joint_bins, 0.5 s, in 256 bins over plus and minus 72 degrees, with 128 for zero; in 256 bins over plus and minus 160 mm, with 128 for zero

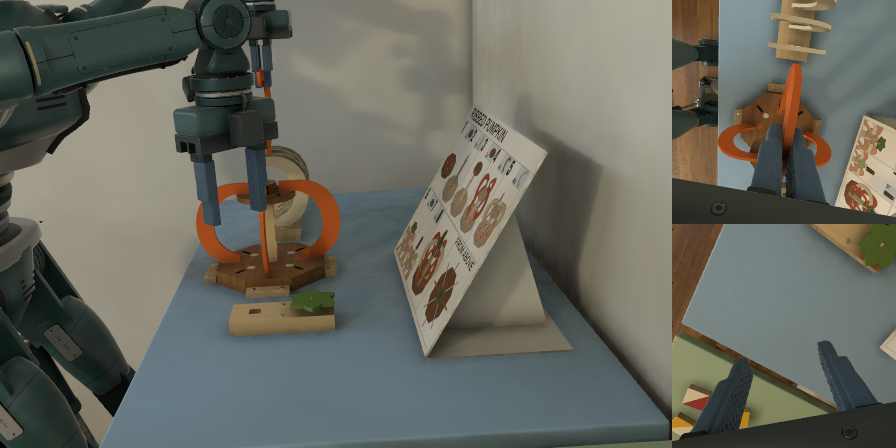R joints 97 70 -89 101 -86 97 -104, 440 -377 229, 0 0 -100, 70 71 0, 58. L joints 130 34 -115 100 -58 85 142, 438 147 318, -1 1 -100, 100 -8 -1, 5. Torso joints 407. Base. Camera 558 -1210 455, 0 96 -29, 100 -1 -6

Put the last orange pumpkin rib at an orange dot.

128 128 128 128 128 128 128 134 112 115 118 134 115 102 149 1 127 128 128 128
